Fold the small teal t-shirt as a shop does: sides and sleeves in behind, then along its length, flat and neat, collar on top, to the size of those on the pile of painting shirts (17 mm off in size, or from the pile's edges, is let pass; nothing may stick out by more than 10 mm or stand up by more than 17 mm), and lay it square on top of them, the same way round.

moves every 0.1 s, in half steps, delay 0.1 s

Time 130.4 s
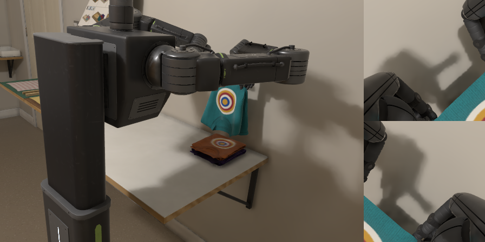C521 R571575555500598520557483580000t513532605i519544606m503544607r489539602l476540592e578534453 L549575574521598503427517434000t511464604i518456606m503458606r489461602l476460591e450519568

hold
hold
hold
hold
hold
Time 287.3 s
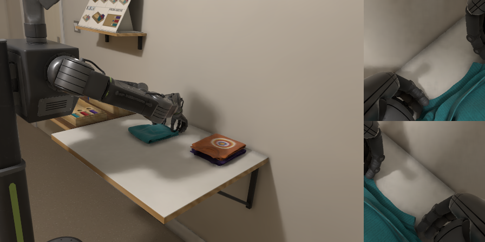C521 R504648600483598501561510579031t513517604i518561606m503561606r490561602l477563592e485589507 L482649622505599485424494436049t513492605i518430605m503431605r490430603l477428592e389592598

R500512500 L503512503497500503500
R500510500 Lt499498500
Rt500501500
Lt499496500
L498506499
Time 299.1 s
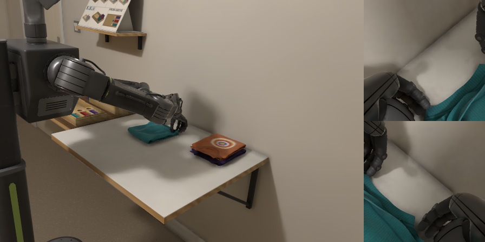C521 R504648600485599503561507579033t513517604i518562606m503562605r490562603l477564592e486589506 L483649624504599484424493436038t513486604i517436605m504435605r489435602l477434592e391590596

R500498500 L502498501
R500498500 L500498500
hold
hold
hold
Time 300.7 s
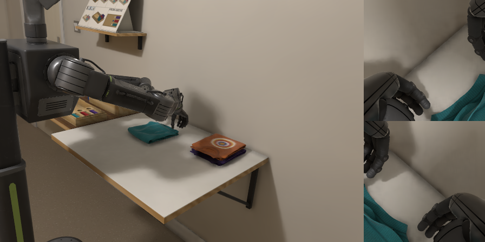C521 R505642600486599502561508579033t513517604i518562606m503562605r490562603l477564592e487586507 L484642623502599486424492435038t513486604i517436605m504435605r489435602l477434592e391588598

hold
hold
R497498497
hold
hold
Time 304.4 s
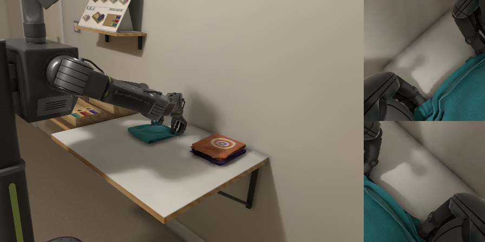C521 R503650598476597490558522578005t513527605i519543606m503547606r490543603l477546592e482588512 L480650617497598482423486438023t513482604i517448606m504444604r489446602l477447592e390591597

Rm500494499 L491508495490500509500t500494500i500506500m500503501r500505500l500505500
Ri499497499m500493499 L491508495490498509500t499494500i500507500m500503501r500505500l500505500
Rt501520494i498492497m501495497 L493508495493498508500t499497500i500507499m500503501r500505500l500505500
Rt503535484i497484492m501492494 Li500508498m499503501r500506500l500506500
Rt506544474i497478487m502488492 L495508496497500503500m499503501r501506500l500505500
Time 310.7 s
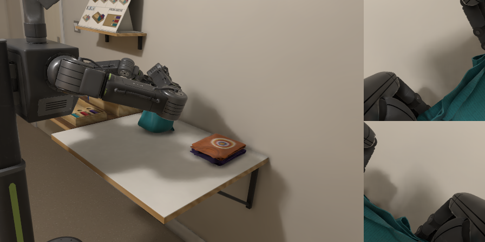C521 R497604591507596527559475576000t514531604i518543606m504540605r490539603l477540592e499578488 L474608613527596508426526438002t514474605i518459605m503460606r489461603l477460592e371583609

hold
hold
hold
R497494497 L499494497
R497482497e502480501 L499480497e502484501
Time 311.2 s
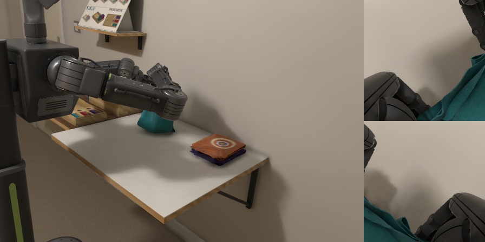C521 R497604591507596527559474576000t514531604i518543606m504540605r490539603l477540592e499578488 L475608613527596508426526438002t514474605i518459605m503460606r489461603l477460592e371583609

R499462497e501464503 L498462499e502466501
R499444497e501448503 L498442499e502450501
R499436497e499442504 L496436499e502442501
R496432499e499440504 L496432499e503438499
R498436499e499438504 L498436499e503438499
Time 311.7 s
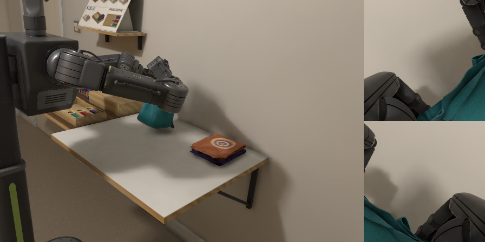C521 R497596591507596527559474576000t514531604i518543606m504540605r490539603l477540592e499571488 L475599613527596508426526438002t514474605i518458605m503460606r489461603l477460592e371577610

R498442499e499440502 L498442499e503440499
R498456499e497450501 L499456497e501450498
R499474497
hold
hold
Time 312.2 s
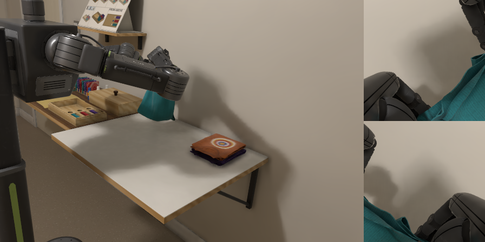C521 R497587591507596527559474576000t514531604i518543606m504540605r490539603l477540592e499561488 L475591613527596508426526438002t514474605i518458605m503460606r489461603l477460592e371566610

hold
hold
L498496499
hold
hold
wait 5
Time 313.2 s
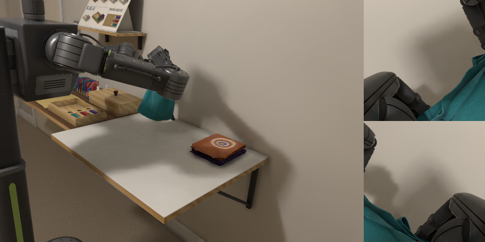C521 R497587591507596527559474576000t514531604i518543606m504540605r490539603l477540592e499560488 L475590613527596508426526438002t514474605i518458605m503460606r489461603l477460592e371565610

R498500499497500503500 L499498497494500504500
R498500499491498507500 L499500497490500509500
R496502499486498514500 L499500497484500513500
R497504497480498518500 L497502497481500516500
R497506497477500521500 L497502497477500521500
R499506497474500524500 L497504497476500525500e530468501
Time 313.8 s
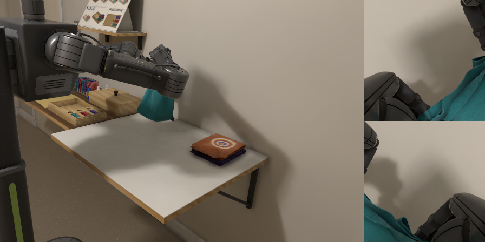C521 R497588591501598521560483578000t514531604i518543606m504540605r490539603l477540592e499559489 L475591612521598501425517437002t514474605i518459605m503460606r489461603l477460592e373564609

R497506497472500528500e496470533 L497504497472500528500e533458502
R497508497470500529500e495462535 L499504497472500530500e536450501
R497510497470500529500e494454538 L496506499470500529500e539450500
R497510497467500530500e491456541 L497506497469500531500e541452494
R497512497467500530500e488458543 L497508497467500530500e542454490
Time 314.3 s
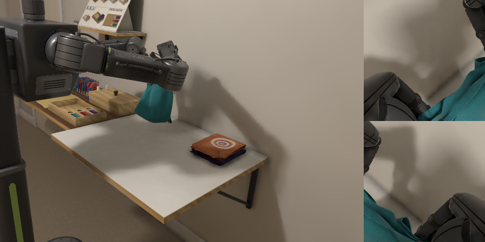C521 R496590590483599502561508579000t514531604i518543606m504540605r490539603l477540592e498554495 L474592611503599483424491436002t514474605i518459605m503460605r489461603l477460592e379557610

R495512496470500529500e485462546 L496508499470500529500e545458487
R497512497470500527500e482466547 L497508497470500527500e547462483
R495512496473500526500e478470547 L497508497472500528500e548466480
R497510497476500525500e476474547 L495508496473500526500e549472478
R495510496476500523500e476478547 L495508496476500523500e548476475
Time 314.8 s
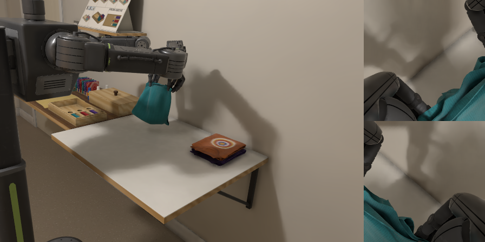C521 R495593589464592482556536574000t513531604i518543606m504540605r490539603l477540592e496546503 L473595611484592463428464441002t514475605i518459605m503461605r490461603l477460592e387549608

R497510497480500520500e475484544 L495506496480500520500e541482475
R497508497484500515500e477488538 L497506497484500515500
R497504497489500511500
R497502497494500504500t506539475
R499498497
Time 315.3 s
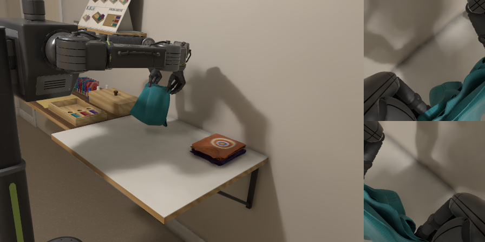C521 R494595589453583471550553568000t513531604i518543606m504540605r490539603l477540592e492543510 L472596610473583451434447447002t514474605i518459605m503461605r490461603l477460592e394545604

L496498499499500502500
hold
hold
hold
hold
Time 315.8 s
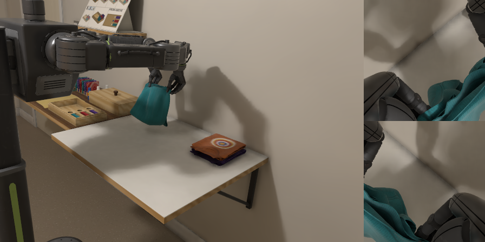C521 R494595588452582470550554568000t513531604i518543606m504540605r490539603l477540592e491542510 L472596610472582451435446447002t514474605i518459605m503461605r490461603l477460592e394545604

hold
hold
hold
hold
hold
R502496501506500496500 L502498501504500495500e498492499
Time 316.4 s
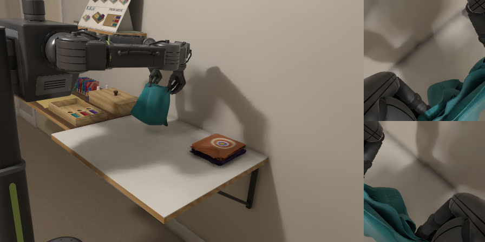C521 R494595588452583470550554568000t513531604i518543606m504540605r490539603l477540592e491542510 L472596610472582451435446447002t514474605i518459605m503461605r490461603l477460592e394545603

R504496506510500491500 L504496506510500491500e494484504
R509494510516500487500e507486494 L509494510516500485500
R512494513520500482500e509484488 L511492515520498482500
R517492517523500479500e509482486 L517490517521498478500
R518492520526500476500 L518492520524500475500
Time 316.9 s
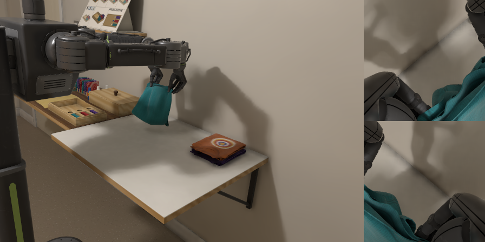C521 R496594591459588476554544572000t513531604i518543606m504540605r490539603l477540592e493541509 L474596612478588457431455443002t514474605i518459605m503461605r490461603l477460592e392543605

R521492523528500472500 L521490523528500472500
R523494524530500471500 L522492526530500471500
R525494524533500470500 L524492526533500470500
R526494527534500468500 L526494527534500468500
R528496528535500468500 L526494527534500466500
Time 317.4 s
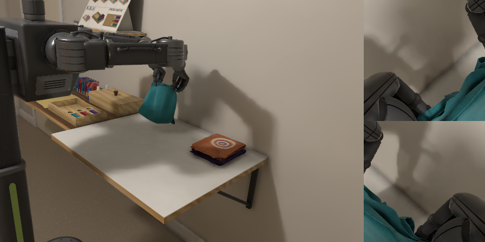C521 R502594596476597494560519578000t513532604i518543606m504540605r490539603l477540592e495539505 L479595618495597475425480437002t514474604i518459605m503460605r490461603l477460592e388542607

R527500530534500468500 L528496528532500465500
R527502530534500468500 L528500528532500467500
R525504529534500468500 L528502528532500467500
R525506529533500470500i496474485 L527506530531500469500
R526506527532500471500 L526506527530500471500
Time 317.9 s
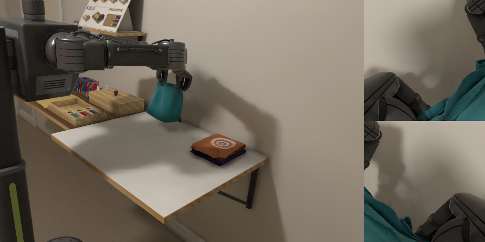C521 R508594603498599516561489579000t513532604i518543606m504540605r490539603l477540592e496541502 L486595624517599497424511436002t514473604i518458605m503460606r490461603l477460592e385544609

R524506526530500473500 L525506524530500473500
R522508526527500474500 L523508524527500474500m502513492e505530493
R521508523526500478500 L524508522524500475500e510530491
R519510522523500479500 L520508520521500478500
R517508517520500482500 L516508519520500480500
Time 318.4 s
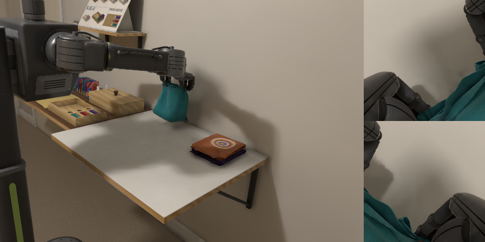C521 R514595609514593534557464574000t513532604i519543606m504540605r490539603l477540592e496547502 L492596630533593515428535440002t515473604i519458606m503460606r490461603l477460592e385549608

R514506514516500485500 L513506516517500483500t504459476
R510504508511500489500
hold
L500498500
hold
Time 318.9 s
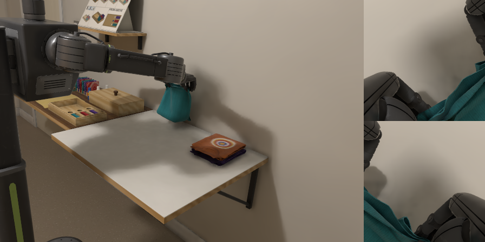C521 R517597612522588542553454571000t513532604i519544606m504540605r490539603l477540592e495552502 L495597633541588522431546444002t515473604i519457606m503459606r490461603l477460592e386554607

hold
hold
hold
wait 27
R493506495503500499500 L496506494503500499500
R489512489 L491512490503500497500
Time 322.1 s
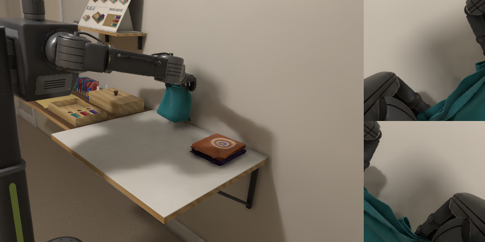C521 R517596612522588542553453571000t513532604i519544606m504540605r490539603l477540592e495552502 L495597633541588522432546444001t515472604i519457606m503459606r490461603l477460592e386554607

R486522486503500497500 L486522486
R483528483504500495500 L483528483504500495500
R480532480504500495500 L480530480504500495500
R479534477506500496500 L478534479506500496500
R475536476506498496500 L475536476507500494500
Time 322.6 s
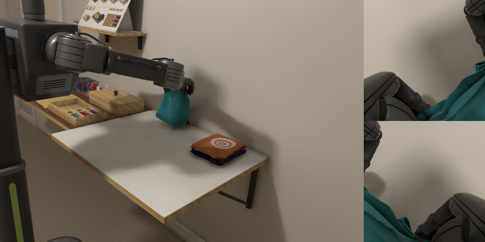C521 R514601609524587544552450569000t513532604i519544606m504540605r490539603l477540592e495556500 L492602631543587525433549445001t515472604i519457606m503459606r490461603l477460592e383558607

R472540472507500494500 L474538473507500494500
R470540467507500494500 L469538469505500493500e477534498
R466538466507500494500 L466536466505500493500
R464536461507500494500 L463538462507500494500
R461536457507500494500e499532470 L461536457507500494500
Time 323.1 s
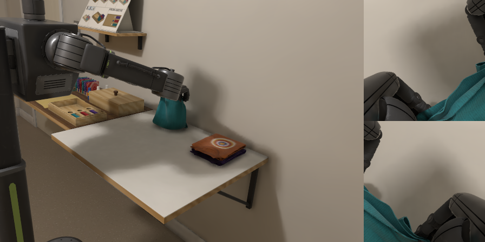C521 R509609604527584547550446567000t513532604i519544606m504540605r490539603l477540592e495564495 L487609625546584528435554447001t515472604i519457606m503459606r490461603l477460592e379565607

R455534455507500494500 L457534456507500494500
R454534453507500494500 L456534453507500494500
R452536452507500494500 L454534453507500494500
R453536450507500494500 L452536452507500494500e466532494
R453538450 L453536450505500493500
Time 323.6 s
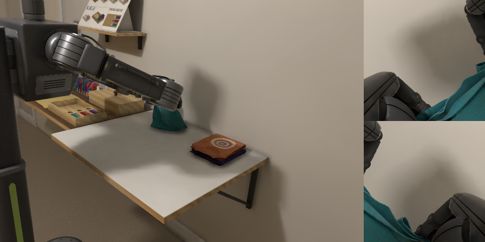C521 R501616595530581551548441565000t513533604i519544606m504540605r490539603l477540592e495571488 L479616617550581532437559449001t515472604i519457606m503459606r490461603l477460592e372573606

R452540452507498494500 L453538450505500493500
R454542453e488532474 L453538450505500493500
R456544453507500494500e488532476 L453540450507500494500
R456544453507500494500 L452540452507500494500
R456546453507500494500 L454540453507500494500
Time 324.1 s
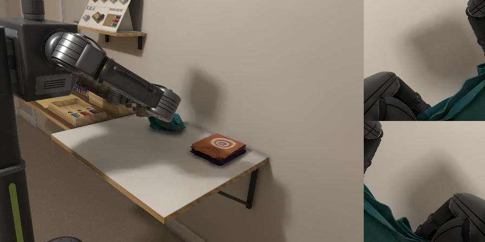C521 R492624586533577554546437563000t513533604i519544606m504540605r490539603l477540592e493577482 L470624608553578535439563451001t515472604i519457606m503459606r490461603l477460592e365579604

R455544455 L456538453507500494500e476528485
R455542455504500495500 L456538453
R457540456504500495500 L457538454504500495500
R457538456504500495500 L457538456504500495500
R459536457e485524484 L459534457
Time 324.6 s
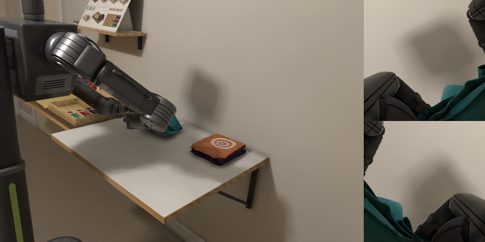C521 R484632578536574556543433561000t513533604i519544606m504540605r490539603l477540592e489584477 L462631599555574537441567454001t515472604i519457606m503459606r490461603l477460592e360585601

R460534459503500497500e484522485 L458532458503500497500
R462532460503500497500e486520486 L460530459503500497500
R461530462503500497500e484520485 L463530462
R465526463503500497500 L465528463503500497500
R466524466e480524480 L468524466
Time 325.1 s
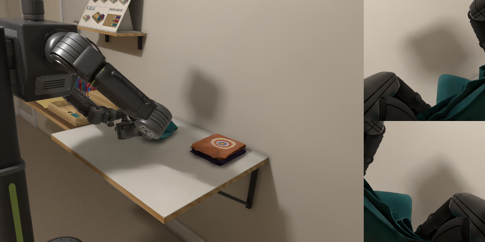C521 R477639570537573558542431559000t513533604i519544606m504540605r490539603l477540592e486588473 L454638592557573539443569455001t515472604i519457606m503459606r490461603l477460592e356590598

R470522467503500499500e476528474 L470522467
R471520470e478526474 L473520470
R476518474503500499500e479524477 L476518474501500498500e483520483
R478514479e482520480 L480514480e482520480
R486510486501500498500 L484510485
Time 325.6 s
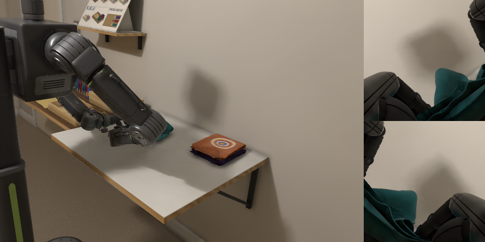C521 R471643564538571559541430558000t513533604i519544606m504540605r490539603l477540592e482593469 L449642586558572539444570456001t515472604i519457606m503459606r490461603l477460592e353593595

hold
hold
R497500497
hold
hold
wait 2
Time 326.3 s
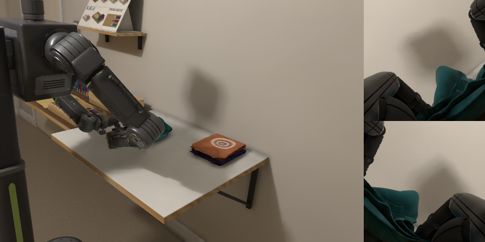C521 R470644563538571559541430558000t513533604i519544606m504540605r490539603l477540592e481595467 L448643584558571540444570456001t515472604i519457606m503459606r490461603l477460592e351595593

Rt505537477i496474486
R500500500t503527486i497483492m500496497r499505501l499504500
Rt500504497i499502498m499511500r499514501l497516501
Rt499486501i499516500m499516501r500520500l499521501
R498500499t499482501i499517499m499519500r500514499l501518499
Rt500482501i499515499m500513500r501507499
Rt500493500i500506499m500506500r500506499
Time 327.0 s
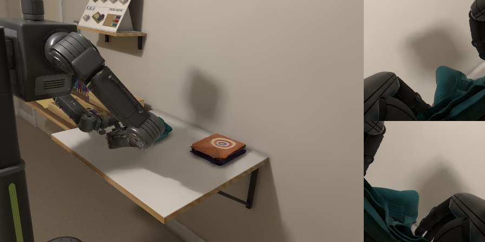C521 R470644563538571559541430558020t513523604i518557606m503556605r489556603l475560593e481595467 L448643584558571539444570456001t515472604i519457606m503459606r490461603l477460592e351595593

Ri500501500
Rt500501500r500503500
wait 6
R499498497
R495496492
R489496485499500502500e494504483
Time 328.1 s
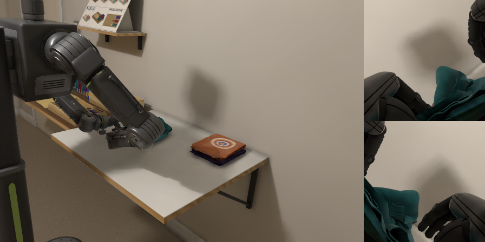C521 R470644563538571559541430558032t513517604i518562605m503562605r489562602l476563592e481595467 L448643584558571539444570456001t515472604i519457606m503459606r490461603l477460592e351595593

R483494477e491506473
R480490473497500503500e490506469
R480486469494500504500
R480484469493500506500
R483478470490500509500
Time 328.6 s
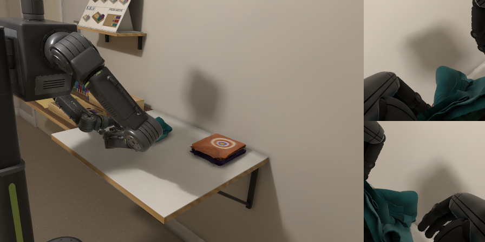C521 R467643559537573558542431559032t513517604i518562605m503562605r489562602l476563592e479596463 L448643584558571540444570456001t515472604i519457606m503459606r490461603l477460592e351595593

R487472472489500513500
R497464475484500515500
R503456480480500518500
R511448487477500521500
R516444491476500525500
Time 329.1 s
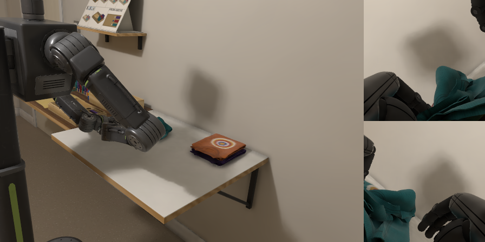C521 R465638554531580551548441565032t513517604i518562605m503562605r489562602l476563592e482592458 L448643584558571539444570456001t515472604i519457606m503459606r490461603l477460592e351595593

R522442498472500528500
R527440502470500527500e548440508
R531440503470498527500
R534440506470498527500
R535444509472500528500
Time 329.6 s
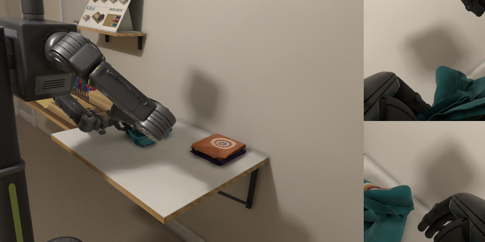C521 R470628553516592535556462574032t513517604i518562605m503562605r489562602l476563592e490582457 L448643584558571540444570456001t515472604i519457606m503459606r490461603l477460592e351595593

R538448512472500528500e539434521
R540452513473500526500e536436524
R541456516474500524500
R540458517476500523500
R542462518477500521500
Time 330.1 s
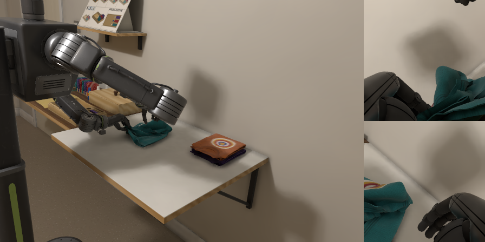C521 R477618555498598518561487578032t513517604i518562605m503562605r489562602l476563592e498570461 L448643584558571540444570456001t515472604i519457606m503459606r490461603l477460592e351595593

R542464520480500520500
R541468522480500518500
R540470524482500519500
R538472523483500517500
R536474524485500516500
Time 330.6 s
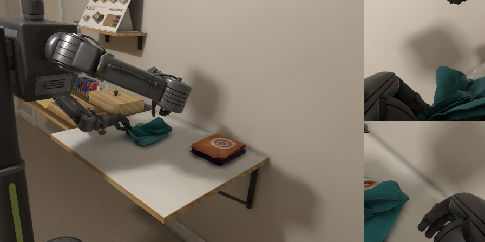C521 R485612558485599503561507579032t513517604i518562605m503562605r489562602l476563592e501563466 L448643584558571540444570456001t515472604i519457606m503459606r490461603l477460592e351595593

R535478522486500514500
R531480520487500512500
R529482519489500511500
R525484518490500509500
R520486514493500508500
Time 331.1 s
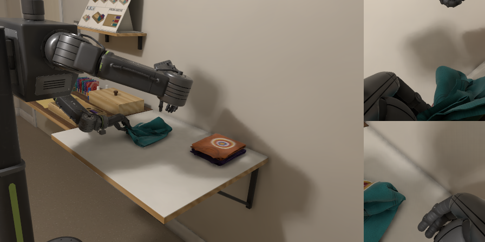C521 R492608562475597494560521578032t513517604i518562605m503562605r489562602l476563592e502560472 L448643584558571540444570456001t515472604i519457606m503459606r490461603l477460592e351595593

hold
R505494504
hold
hold
hold
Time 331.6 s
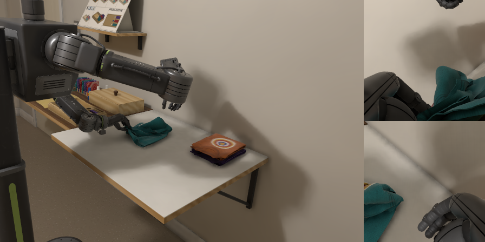C521 R494606564471595491559525577032t513517604i518562605m503562605r489562602l476563592e502559475 L448643584558571540444570456001t515472604i519457606m503459606r490461603l477460592e351595593

R491504507501494498500t500497500i500503500m500503500r500503500l501503500e500498506
R484508513504488495500e499498515
R476512523507482494500i500502500
R470516527510478491500l500501500
R465520532512476490500
R461522535514472490500
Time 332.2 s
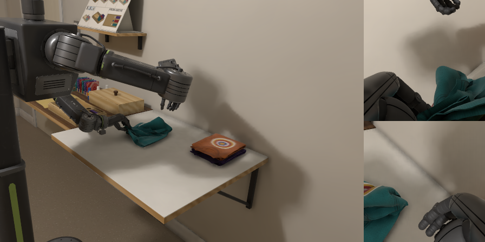C521 R492608567475596491553522582038t513514604i518565605m503565605r489565602l477566592e501559477 L448643584558571540444570456001t515472604i519457606m503459606r490461603l477460592e351595593

R461526536516470491500
R460530538516470491500
R460534538517470489500
R459538536519468490500
R459542534521468491500
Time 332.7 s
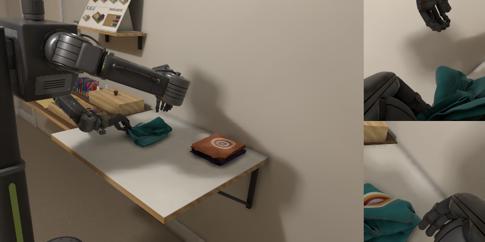C521 R485614575482598496537510592038t513514604i518565605m503565605r489565602l477567592e499564481 L448643584558571540444570456001t515472604i519457606m503459606r490461603l477460592e351595593

R463544531520470493500
R466546528519472494500
R469548525519472494500
R473548522519474494500
R475544521517476496500
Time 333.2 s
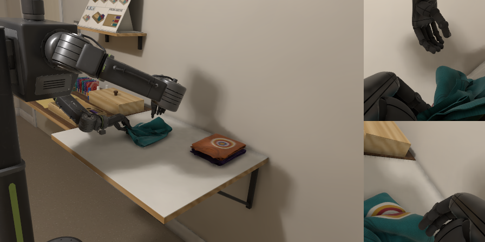C521 R478622581487599505518497598038t513514604i518565605m503565605r489565602l477567592e497570483 L448643584558571539444570456001t515472604i519457606m503459606r490461603l477460592e351595593

R478540518516480497500
R482534514514484497500
R486524510510488497500
hold
hold
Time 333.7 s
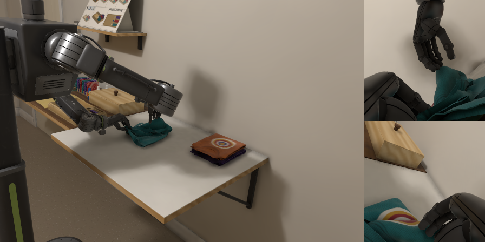C521 R474630585488598514504487599038t513514604i518565605m503565605r489565602l477567592e494574485 L448643585558571539444570456001t515472604i519457606m503459606r490461603l477460592e351595593

hold
hold
R499504497
R497510497
R497518497
R496524499
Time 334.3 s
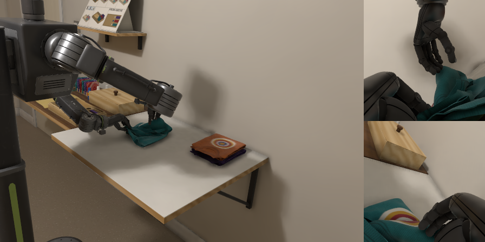C521 R474631586489598514503486599038t513514604i518565605m503565605r489565602l477567592e494575485 L448643584558571539444570456001t515472604i519457606m503459606r490461603l477460592e351595593

R496528499
R496532499
R496534499e493508508
R497534497
R497532497
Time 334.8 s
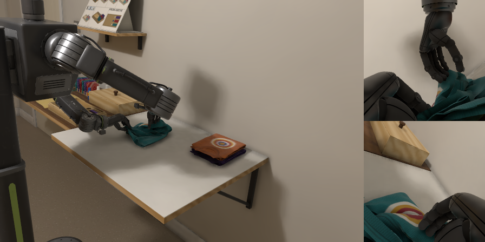C521 R474637586488598514503486599038t513514604i518565605m503565605r489565602l477567592e492577486 L448643585558571539444570456001t515472604i519457606m503459606r490461603l477460592e351595593

R499530497
R498526499
R498522499
hold
hold
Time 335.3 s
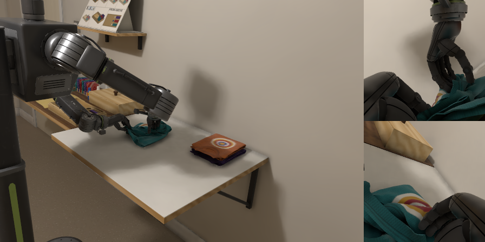C521 R473643586489598514503486599038t513514604i518565605m503565605r489565602l477567592e491579487 L448643584558571539444570456001t515472604i519457606m503459606r490461603l477460592e351595593

R499502497
hold
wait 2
Rt500505500i500495500m500495500r500495500l500495500
hold
Rt500505500i500495500m500495500r500495500l500495500
